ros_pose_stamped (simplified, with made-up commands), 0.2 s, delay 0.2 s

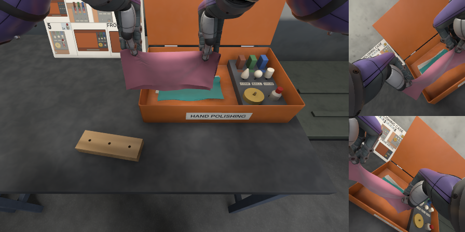R 513 -70 230, 1 0 -100, 100 7 1, 0, tips 15 33 124, 20 46 124, 4 45 124, -13 47 122. L 515 89 241, 1 0 -100, -99 11 -1, 0, tips 15 -35 124, 22 -48 125, 4 -47 123, -12 -47 122. Base. Head 0 54. Camera 171 0 446, 59 0 -81, 0 -100 0
right_pose: {position: {x: 0.5131, y: -0.0700, z: 0.2300}, orientation: {x: 0.682, y: 0.731, z: 0.004, w: 0.005}}
right_gripper: {position: 0.0000}
right_thumb: {thumb_x: 0.0146, thumb_y: 0.0332, thumb_z: 0.1240}
right_index: {index_x: 0.0197, index_y: 0.0460, index_z: 0.1241}
right_middle: {middle_x: 0.0045, middle_y: 0.0449, middle_z: 0.1243}
right_ring: {ring_x: -0.0126, ring_y: 0.0474, ring_z: 0.1219}
left_pose: {position: {x: 0.5148, y: 0.0893, z: 0.2405}, orientation: {x: -0.668, y: 0.744, z: -0.004, w: 0.006}}
left_gripper: {position: 0.0000}
left_thumb: {thumb_x: 0.0154, thumb_y: -0.0354, thumb_z: 0.1236}
left_index: {index_x: 0.0216, index_y: -0.0479, index_z: 0.1249}
left_middle: {middle_x: 0.0041, middle_y: -0.0474, middle_z: 0.1232}
left_ring: {ring_x: -0.0124, ring_y: -0.0469, ring_z: 0.1217}
base: {forward: 0.0000, left: 0.0000, turn_left: 0.000}
head: {pan: 0.000, tilt: 0.943}

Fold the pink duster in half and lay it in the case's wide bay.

right_pose: {position: {x: 0.5131, y: -0.0697, z: 0.2301}, orientation: {x: 0.682, y: 0.731, z: 0.003, w: 0.005}}
right_thumb: {thumb_x: 0.0168, thumb_y: 0.0504, thumb_z: 0.1179}
right_index: {index_x: 0.0195, index_y: 0.0382, index_z: 0.1212}
right_middle: {middle_x: 0.0048, middle_y: 0.0411, middle_z: 0.1221}
left_pose: {position: {x: 0.5148, y: 0.0897, z: 0.2406}, orientation: {x: -0.668, y: 0.744, z: -0.004, w: 0.006}}
left_thumb: {thumb_x: 0.0166, thumb_y: -0.0502, thumb_z: 0.1185}
left_index: {index_x: 0.0198, index_y: -0.0372, index_z: 0.1204}
left_middle: {middle_x: 0.0042, middle_y: -0.0469, middle_z: 0.1223}
base: {forward: -0.0009, left: -0.0366, turn_left: 0.001}
head: {pan: -0.001, tilt: 0.942}
